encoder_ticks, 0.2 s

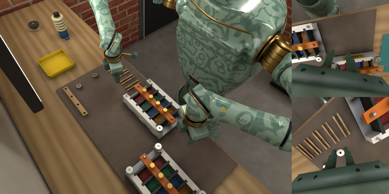R joints 115 50 -115 120 -115 87 -115, 441 -218 877, 0 0 -100, 37 93 0, 24. L joints 116 48 -103 121 128 -100 79, 435 194 940, 0 1 -100, 39 92 1, 36. Torso joints 253. Base. Camera 738 325 1597, -37 -43 -82, -76 65 1
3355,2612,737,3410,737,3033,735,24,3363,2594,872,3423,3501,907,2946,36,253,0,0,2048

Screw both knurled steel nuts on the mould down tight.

3386,2569,739,3487,754,3034,572,18,3386,2517,830,3382,3492,973,3220,36,253,0,0,2048
